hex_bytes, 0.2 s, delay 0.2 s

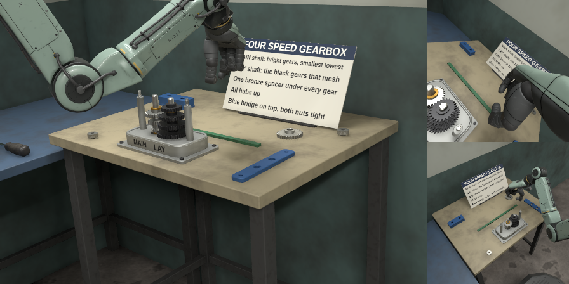R -9 332 1438, -12 99 5, 39 0 92, 17, tips 22 31 128, 23 82 130, 8 53 89, -13 48 79. Base. Camera 494, -2 32 95, 100 6 0

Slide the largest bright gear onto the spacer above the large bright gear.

63290E9047EC7F287CDA0800800800800800800800800800800800800800800800
